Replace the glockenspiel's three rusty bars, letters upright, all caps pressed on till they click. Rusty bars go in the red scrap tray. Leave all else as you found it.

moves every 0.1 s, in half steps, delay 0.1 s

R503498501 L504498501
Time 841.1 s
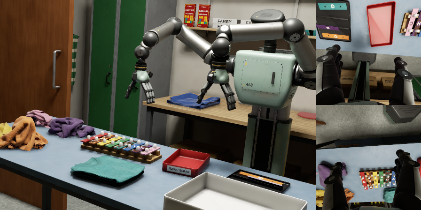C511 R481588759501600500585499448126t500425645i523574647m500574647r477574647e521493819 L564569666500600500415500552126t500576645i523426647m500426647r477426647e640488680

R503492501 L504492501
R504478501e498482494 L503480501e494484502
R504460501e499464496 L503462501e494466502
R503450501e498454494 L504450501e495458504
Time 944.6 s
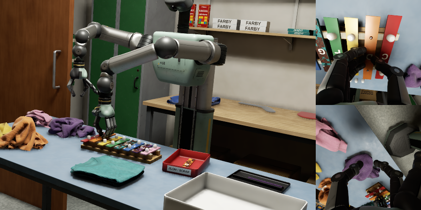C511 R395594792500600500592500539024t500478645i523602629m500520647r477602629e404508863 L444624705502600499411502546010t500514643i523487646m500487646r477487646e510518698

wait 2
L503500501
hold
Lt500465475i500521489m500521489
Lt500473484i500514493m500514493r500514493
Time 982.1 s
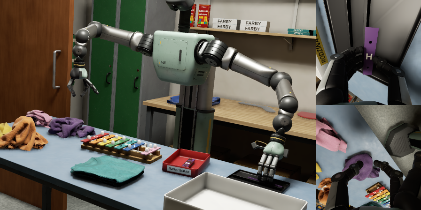C511 R396594792500600500592500539024t500478645i523602629m500520647r477602629e404507862 L617633624475588460548547574020t500519644i523481646m500480647r477481647e648549723

Lm500505500
Lt500497501i500505500m500506500r500505500
Lt500496501i500499500m500500499r500499500
Lt500495500i500499500r500499500
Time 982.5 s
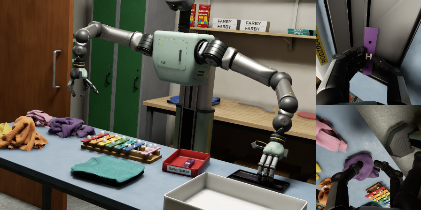C511 R396594792500600500592500539024t500478645i523602629m500520647r477602629e404507862 L617633624475588460548547574013t500516645i523484647m500485647r477485647e648549723

Lt500495500
Lt500494500
hold
Lt500494500
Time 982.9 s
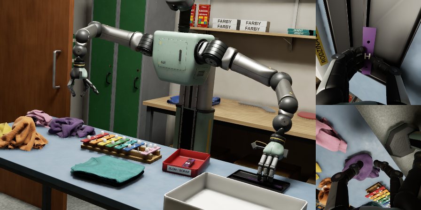C511 R396594792500600500592500539024t500478645i523602629m500520647r477602629e404507862 L617633624474588460548547574011t500511645i523482647m500482646r477482647e648549723

Lt500493497i500505499m500504499r500505499
Lt500478487i500514495m500513496r500514495
Lt500465473i500523490m500522491r500523490
Lt500461468i500526488m500525489r500526488
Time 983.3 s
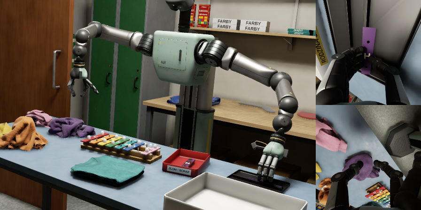C511 R396594792500600500592500539024t500478645i523602629m500520647r477602629e404507862 L617633623474588460548547574010t500509645i523482647m500482647r477482647e648549723

hold
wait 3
Li500520494m500519495r500520494
hold
Lr500521493
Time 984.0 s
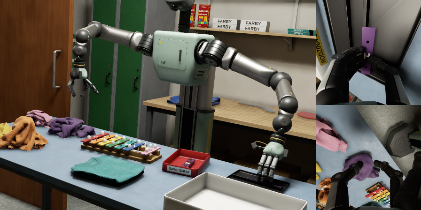C511 R396594792500600500592500539024t500478645i523602629m500520647r477602629e404507862 L617633624474588460548547574009t500507644i523480648m500480648r477480648e648549723

Lt500466472i500525491m500524492r500525491
Lt500469475r500527490
Lt500470476
hold
hold
